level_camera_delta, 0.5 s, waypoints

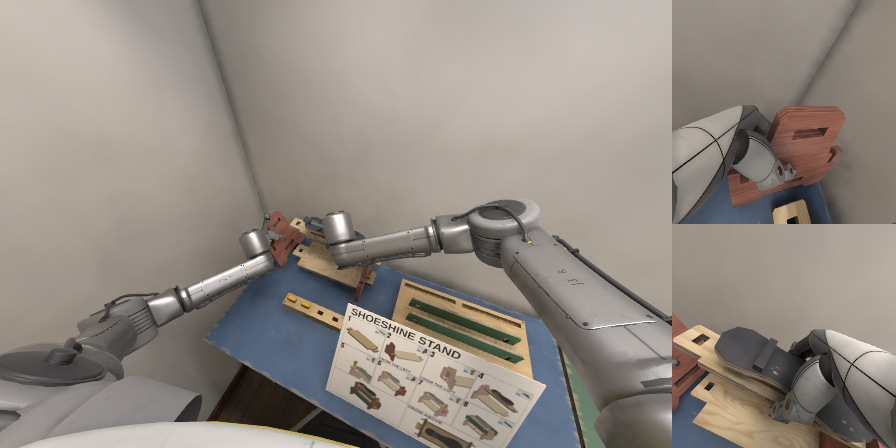R -14 605 526, -25 96 12, 42 0 91, 52, tips 13 16 134, 25 84 135, 6 85 135, -11 85 131. L -230 693 612, 54 65 53, 84 -35 -42, 10, tips 16 -34 134, 25 -60 136, 7 -61 135, -11 -60 131. Base. Camera 803, 0 71 70, 100 0 0

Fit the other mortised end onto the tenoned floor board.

R503496499500500501485t502531493i498483497m500489497r500496499 L509502495500501498490t500479493i497512495m499505498r500504498 B500500501
